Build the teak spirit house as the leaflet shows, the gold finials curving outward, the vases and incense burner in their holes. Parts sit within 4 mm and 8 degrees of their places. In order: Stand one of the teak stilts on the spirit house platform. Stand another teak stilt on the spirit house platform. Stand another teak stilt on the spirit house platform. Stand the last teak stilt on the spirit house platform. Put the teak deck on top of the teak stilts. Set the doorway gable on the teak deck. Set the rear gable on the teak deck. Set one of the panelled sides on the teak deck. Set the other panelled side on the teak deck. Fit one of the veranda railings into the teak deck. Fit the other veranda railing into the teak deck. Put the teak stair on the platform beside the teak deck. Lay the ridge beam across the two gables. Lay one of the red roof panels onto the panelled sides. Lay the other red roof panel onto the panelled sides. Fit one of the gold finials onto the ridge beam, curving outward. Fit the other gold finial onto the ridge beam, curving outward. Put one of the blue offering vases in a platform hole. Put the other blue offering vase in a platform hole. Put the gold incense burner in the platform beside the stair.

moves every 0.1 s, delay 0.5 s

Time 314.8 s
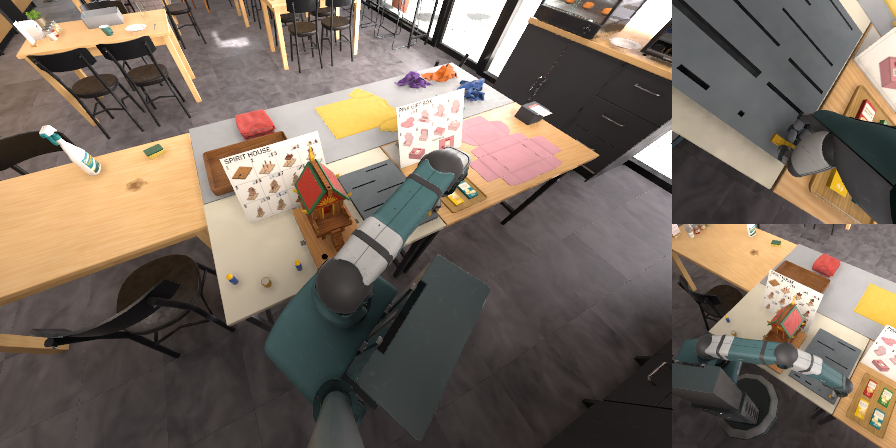C558 R611708396527582450476556579000t520561614i523576598m505573606e560595348 E449558

R500483501
R500484500
R500487499
R500491500
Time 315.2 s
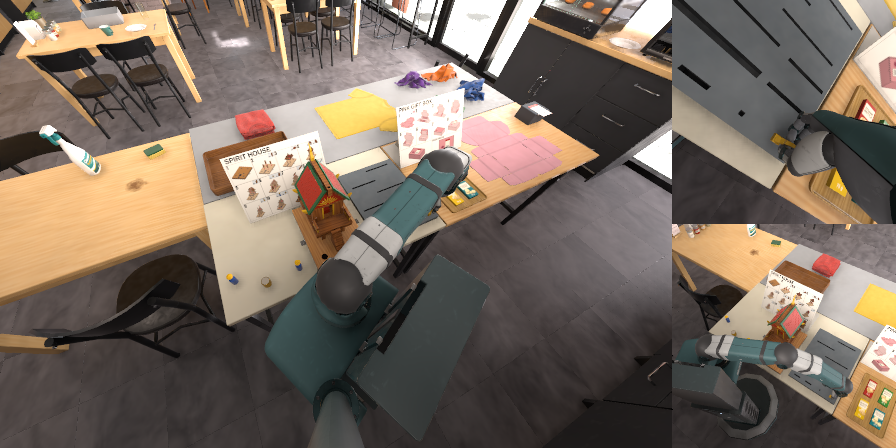C558 R611706396527582450475556579000t520562614i523577599m505573606e559594347 E449558

R500495500
hold
hold
hold
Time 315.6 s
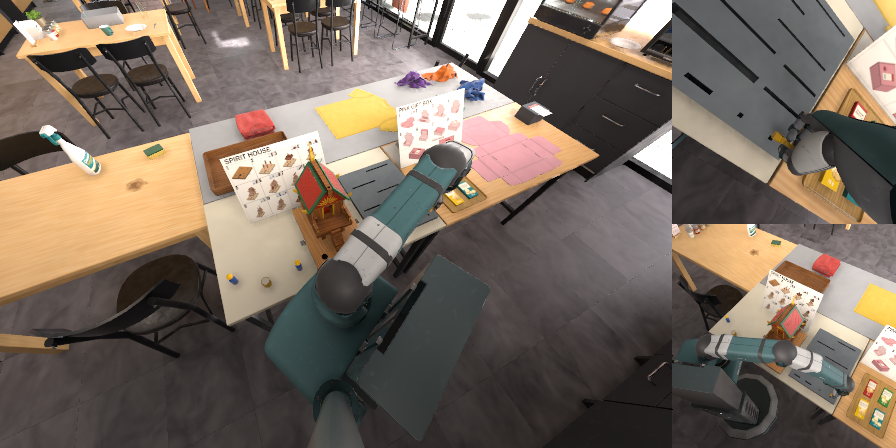C558 R611700396527582450476556579000t520562614i523577598m505573606e559589347 E449558

R497497499500502500500
R492494498500505500500
R484489495500509501500
R476485493500512502500
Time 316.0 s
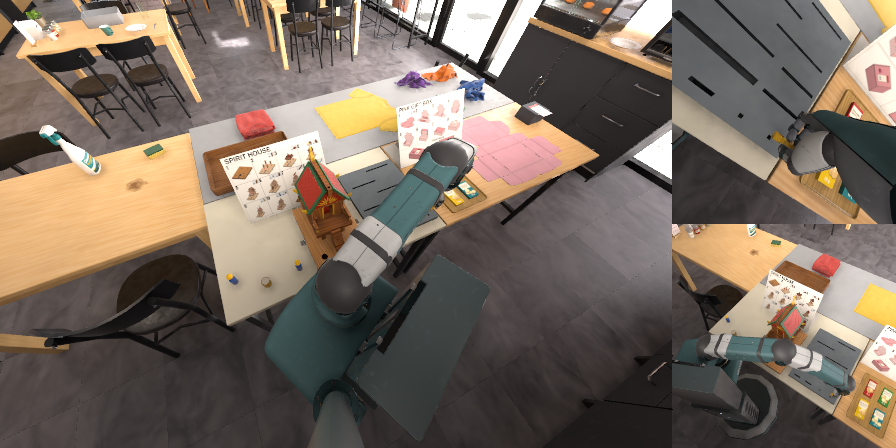C558 R611698396527582450476556579000t520562614i523577598m505573606e558588346 E449558

R470480491500515502500
R465478490499517503500
R462476490499518503500
R462475490499519503500
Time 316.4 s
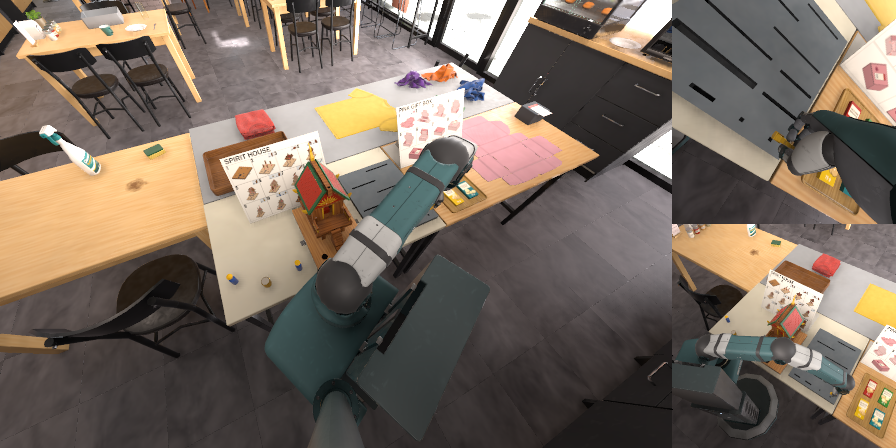C558 R607696394522583448481556581000t520562614i523577598m505573606e557584346 E449558

R461475490499519503500
R460475490499519503500
R460474491498519503500
R459473491498519503500
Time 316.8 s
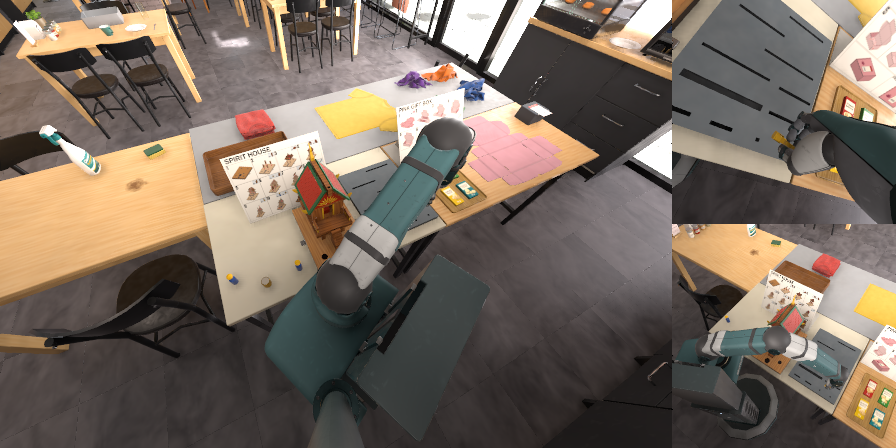C558 R592687390506583445499555583000t520562614i523577598m505573606e550569343 E449558

R457473491498519502500
R456472491498518502500
R456472491498518502500
R456472491498518502500
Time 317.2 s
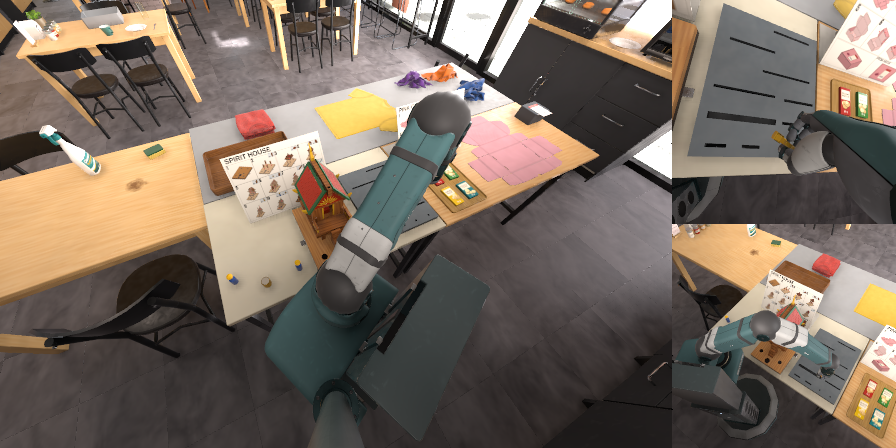C558 R574675386487582445521557579000t520562614i523577598m505573606e540556337 E449558

R456472492497517502500
R456471492497516501500
R456471492497516501500
R456471493497515501500
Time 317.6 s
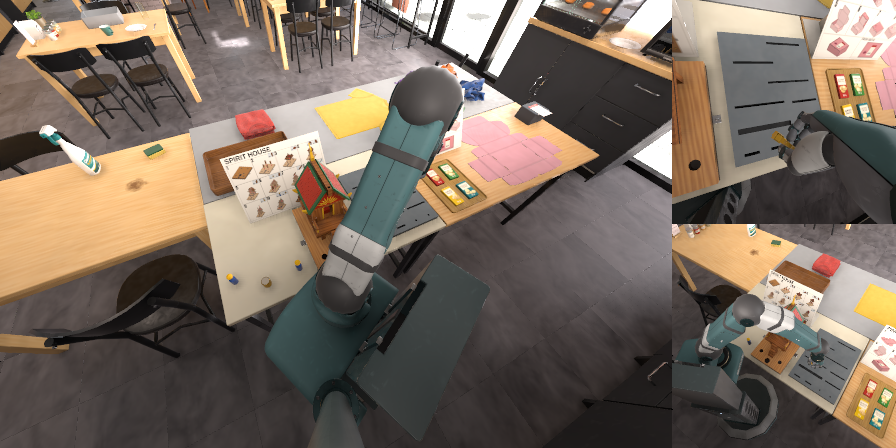C558 R554663382470581449541559570000t520562614i523577598m505573606e529544329 E449558

R456471493497514500500
R456471493497514500500
R456471493497513500500
R456471494497512499500
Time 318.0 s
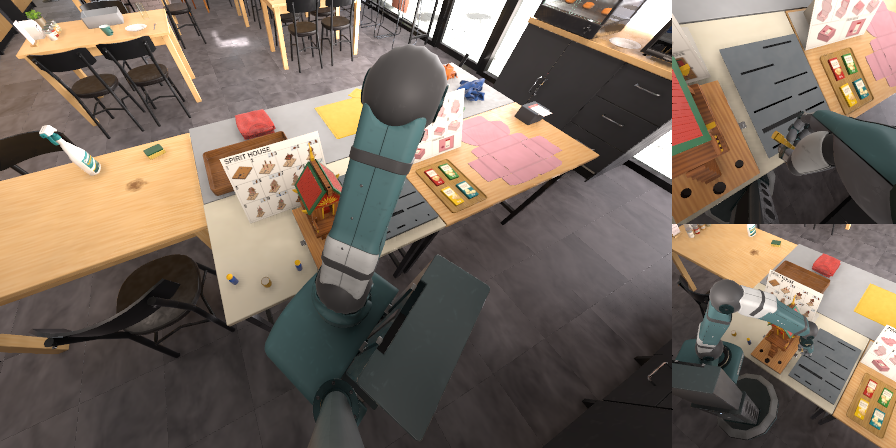C558 R534651378457579456556562555000t520562614i523577598m505573606e517536319 E449558

R456472494496512499500
R457473494496511499500
R462479495497509498500
R469488496498507498500
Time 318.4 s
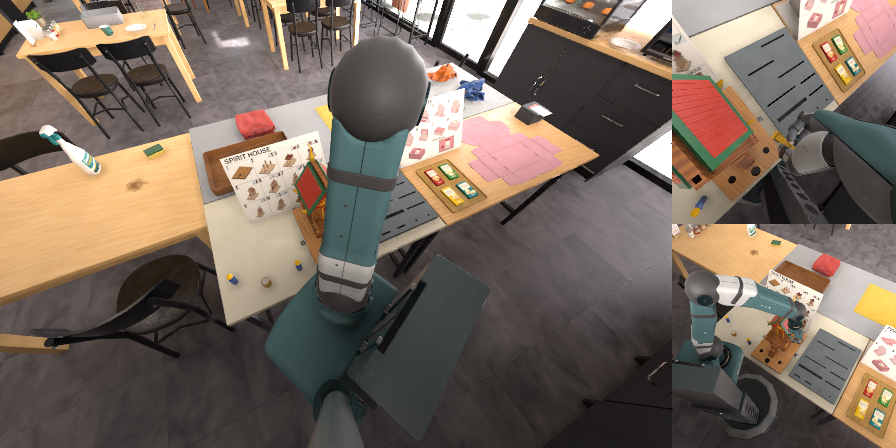C558 R514638375448577463566563540000t520562614i523577598m505573606e508531307 E449558

R480499498499505499500
R490507500499503499500
R497507501
R500504501
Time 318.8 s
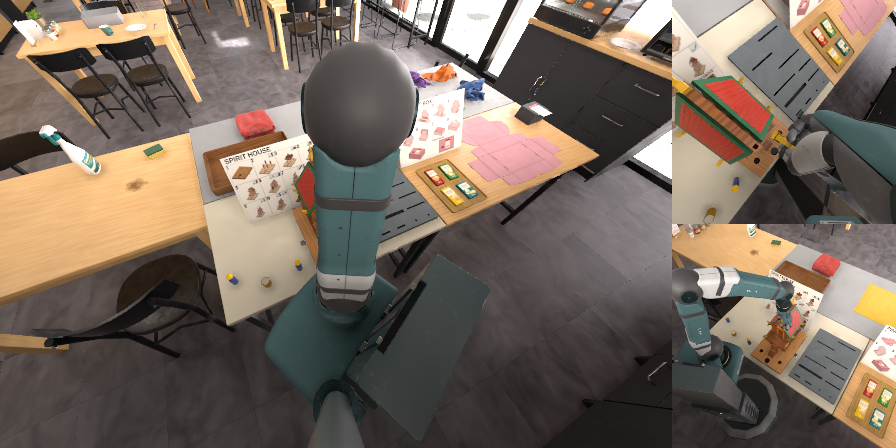C557 R495627372445577469574563525000t520562614i523577598m505573606e504529298 E449558

R501502500500500500500
hold
hold
hold
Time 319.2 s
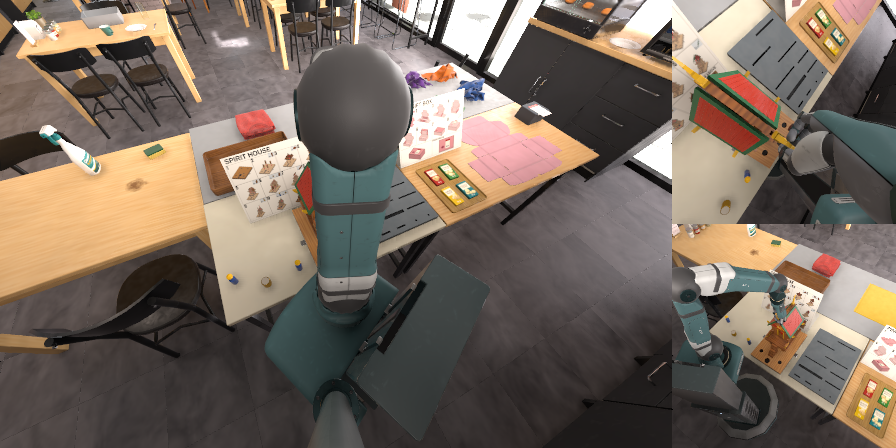C558 R488628371444578471576562520000t520562614i523577598m505573606e503529298 E449558

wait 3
R500503500500499500500
R500507500499499500500
R500508500499499500500
R500508501
R501507500
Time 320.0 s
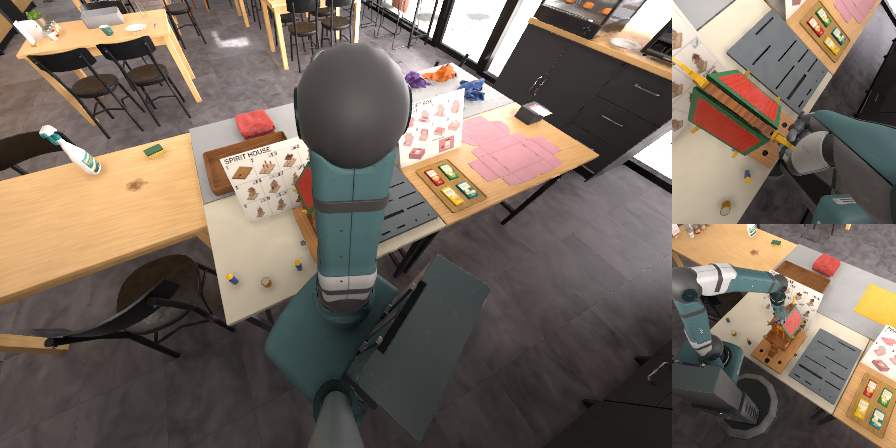C558 R488629371444578471576562520000t520562614i523577598m505573606e503529298 E449558

R501506499
hold
hold
hold
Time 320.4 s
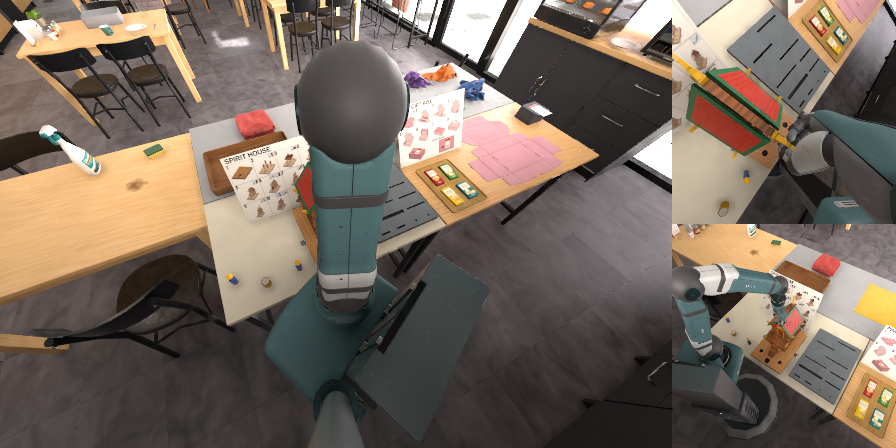C558 R488632371444577469575563521000t520562614i523577598m505573606e503529301 E449558

R500502500
R500503500
R500504500
R500504500
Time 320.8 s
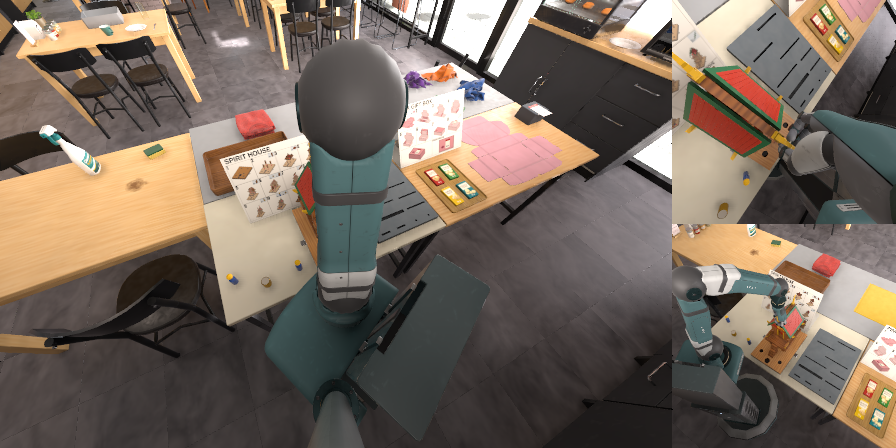C558 R489634371444577469575563521000t520562614i524577598m505573606e503529301 E449558

hold
hold
hold
Rt497487507i500499500
Rt498480509
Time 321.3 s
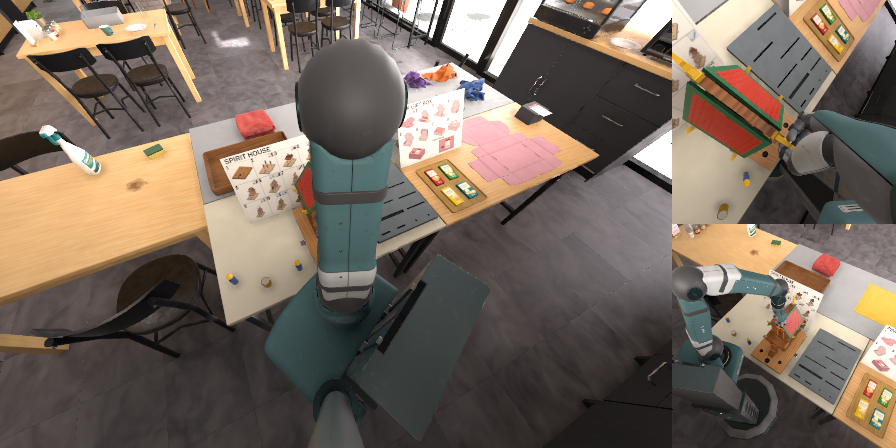C558 R489635371444577469575563521000t520562614i524577598m505573606e502530302 E449558

Rt499479509
Rt498481507i500501500
Rt497486503
Rt497489501
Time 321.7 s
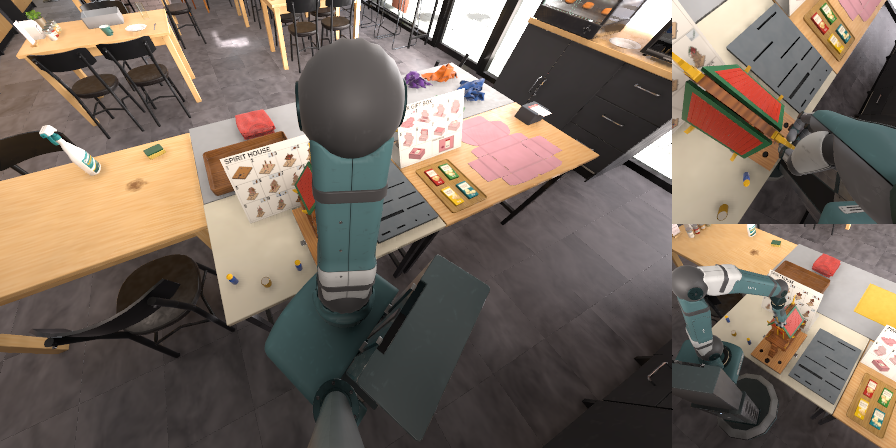C558 R489635371444577469575563521000t520562614i523576598m505573606e502529302 E449558

Rt498494500
hold
hold
R501497501
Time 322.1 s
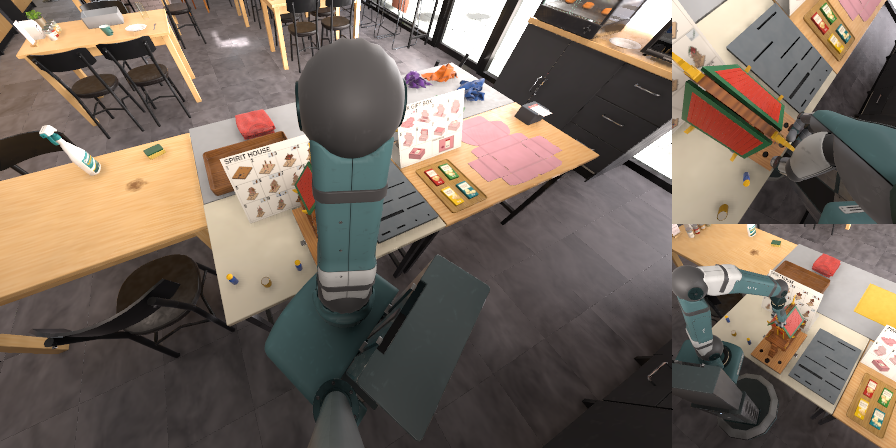C558 R489635371444577469575563521023t517537625i523576598m505573606e502530302 E449558

R503493501
R503487501
R501483500
R500485500
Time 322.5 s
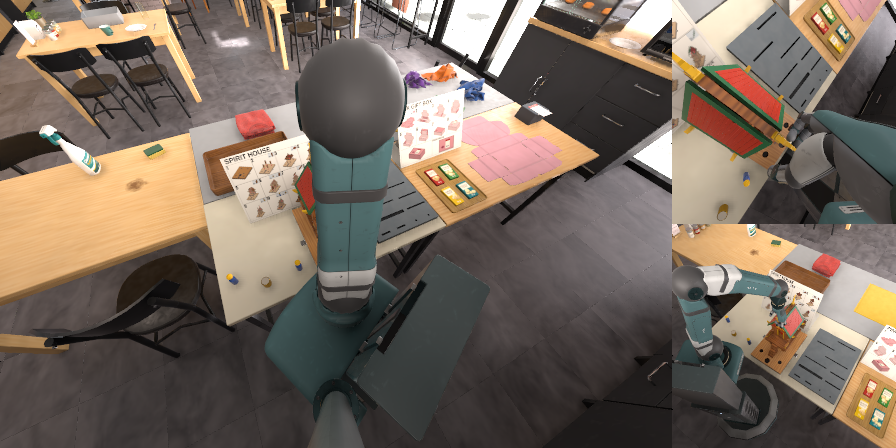C558 R489635371444577469575563521029t515531625i523576598m505573606e502530302 E449558

R500488500
R500494500
hold
R500500500
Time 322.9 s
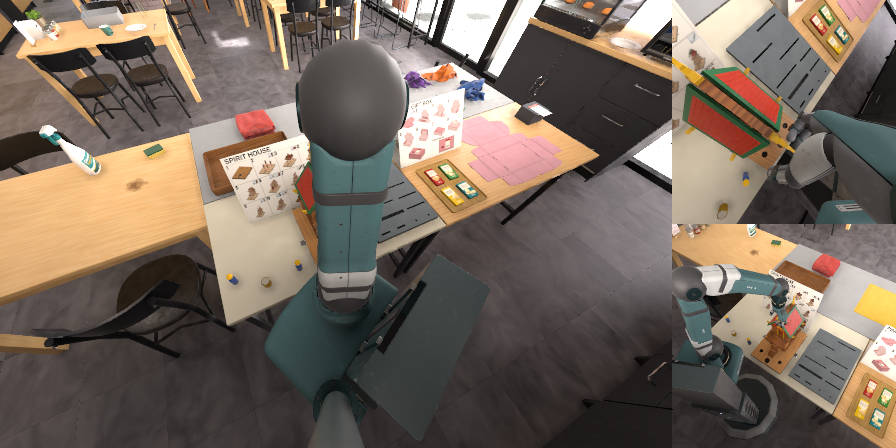C558 R490631371444577469575563521029t515531625i523576598m505573606e503529300 E449558

hold
B499500499
B492500493
B479500484
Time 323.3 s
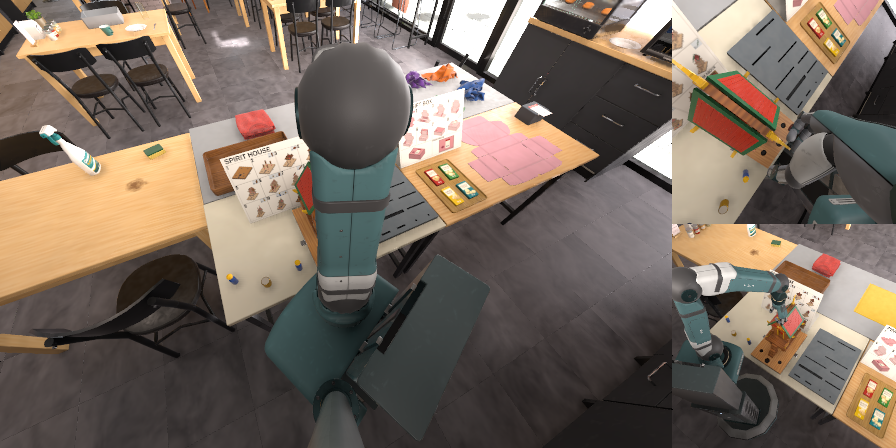C558 R489627371444577469575563521029t515531625i523576598m505573606e503529298 E449558

B465501473
B453502464
B445502459
B442502459
B443502458
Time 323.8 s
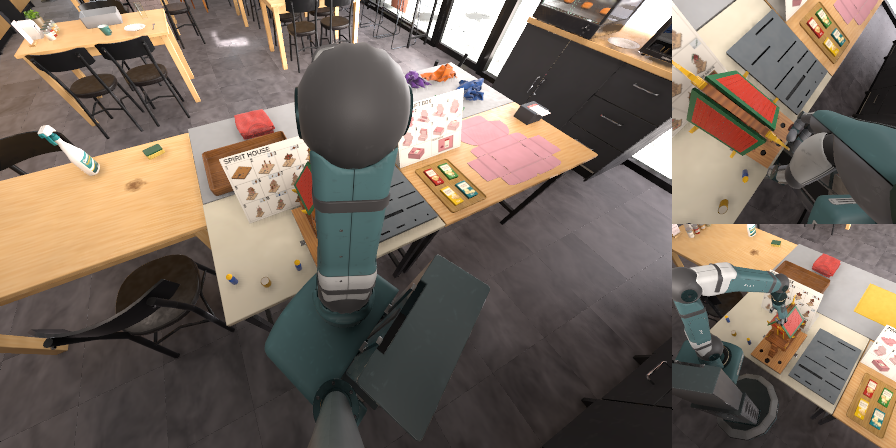C558 R490627371444577469575562521029t515531625i523576598m505573606e505529297 E449558

R500500500 B448502461
B457501468
B470501478
B484500488
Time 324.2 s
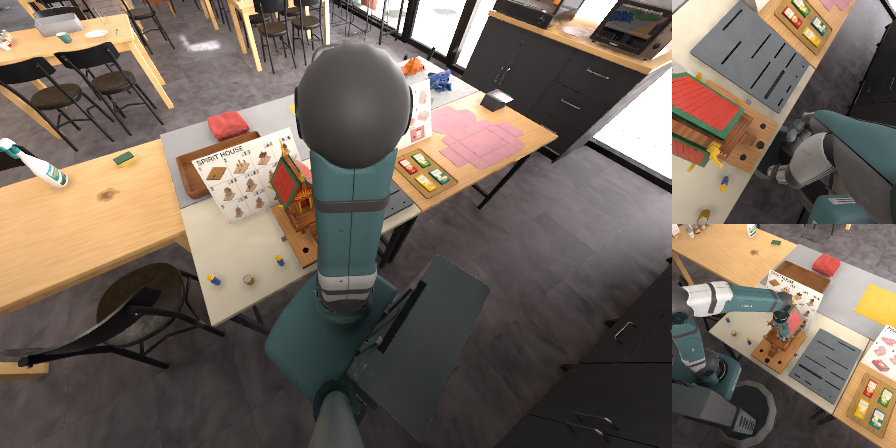C558 R489627371444577469575563521029t515531625i523576598m505573606e506529296 E449558

hold
R497501501
R498500500
hold
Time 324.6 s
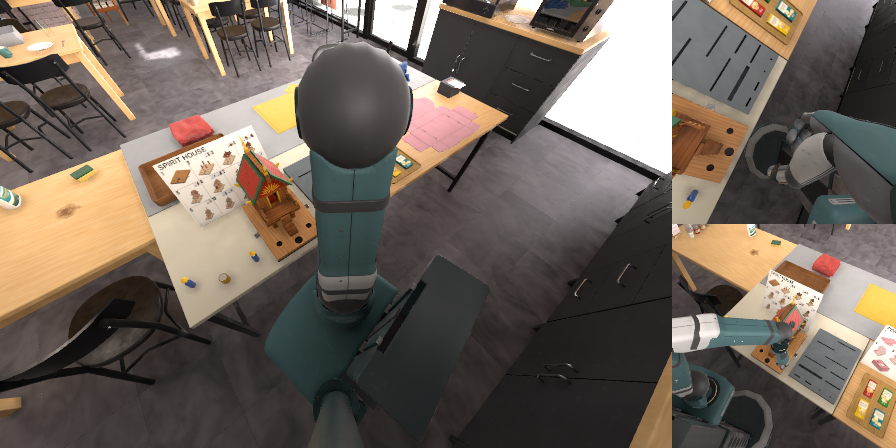C557 R489627372444577469575563521029t515531625i523576598m505573606e502529299 E449558

hold
hold
hold
hold
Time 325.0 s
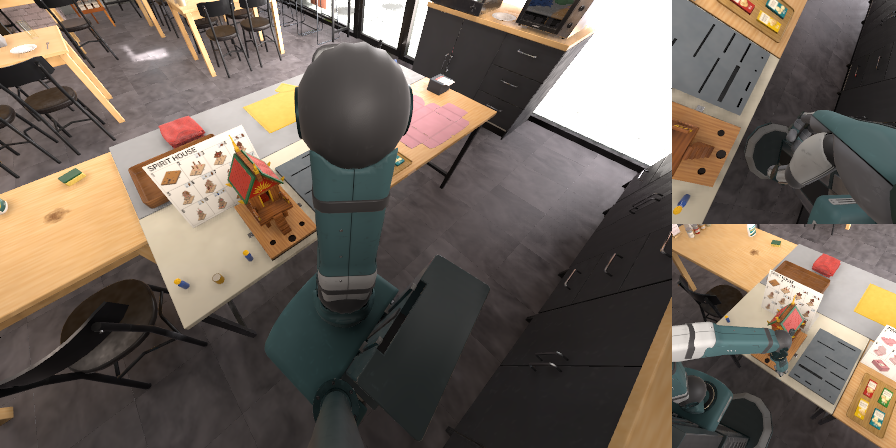C558 R490627371444577469575563521029t515531625i523576598m505573606e503529298 E449558

Ri500500501
Rt500495501i500502509m500502502
Rt499481502i499512522m500506507
Rt500467500i498526523m500519515
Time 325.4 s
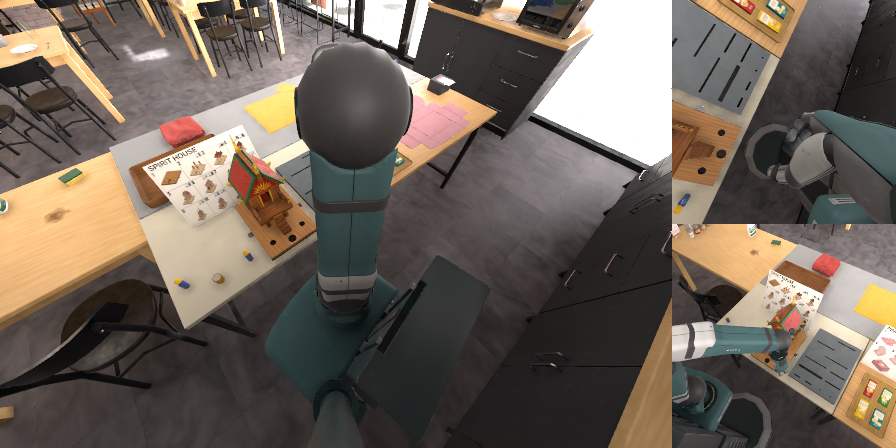C558 R489627371444577469575563521029t515531625i523576598m505573606e503529298 E449558

Rt500463497i498525515m499528516
Rt501473496m499526511
hold
hold
hold
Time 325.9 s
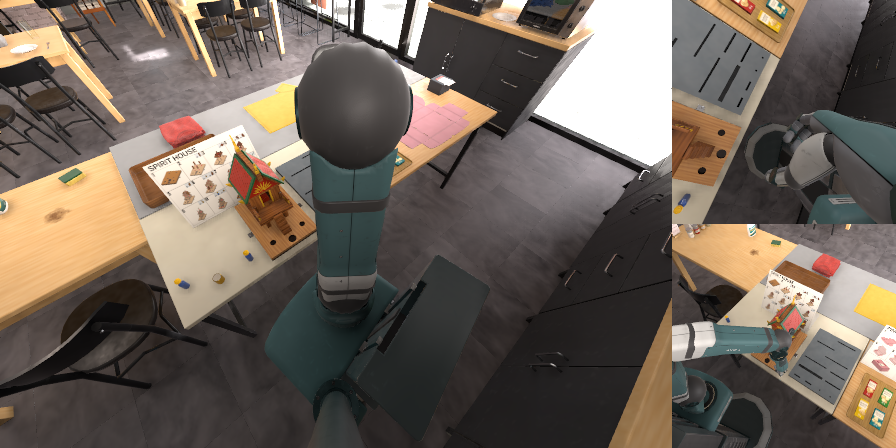C558 R489627371444577469575563521056t515515627i523590620m505580614e503529298 E449558

hold
hold
hold
hold
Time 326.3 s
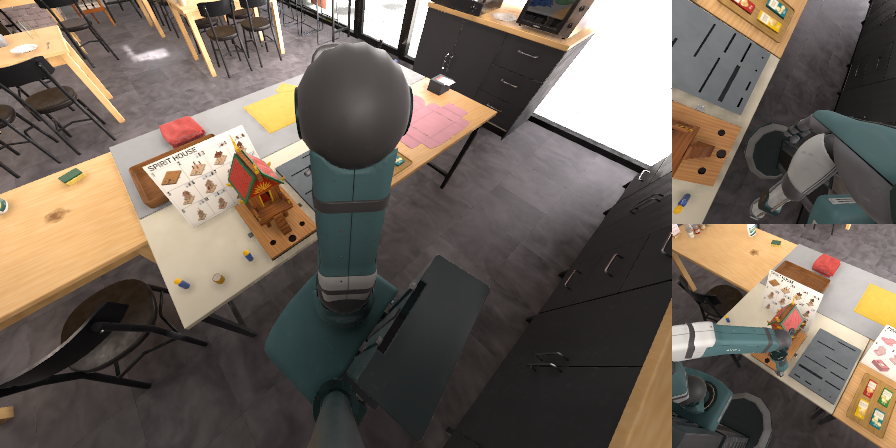C558 R489627371444577469575563521096t515488623i521605624m504606625e503529298 E449558

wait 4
R496502498501497500500t500504501i500497501m500498500
R490505496502494500500t500518502i500484501m500488500
R480509493503489501500
R471514491504483501500t500514501i500488500m500488500
R463518487505477502500t500511500i500490500m500488500
R457520485506474502500t500511500i500488500m500488500
R455521484507473502500t500511500i500489500m500488500
R454522484508472503500t500503500i500495500m500489500
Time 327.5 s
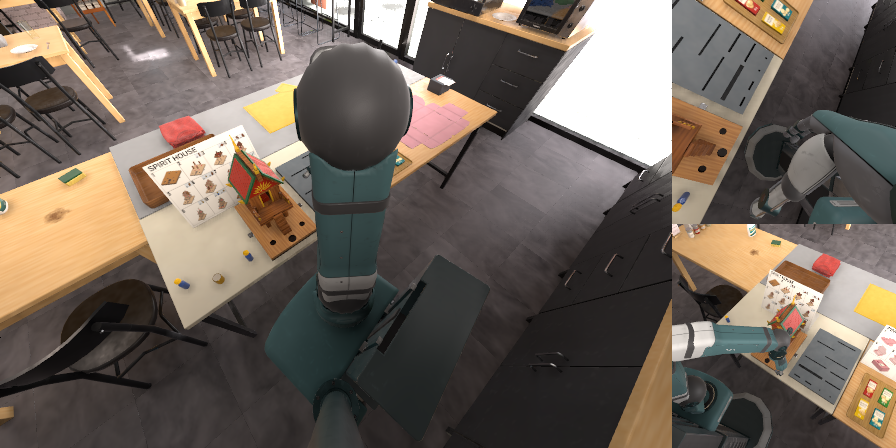C558 R485629369447578466572562530078t516501625i521592626m504597625e502529297 E449558

R454522484507472503500t500502500i500496500m500495500
R453521483507472503500t500502500i500498500m500496500
R452521482507472503500i500497500m500499500
R452522481507473503500t500511498i500492499m500495499
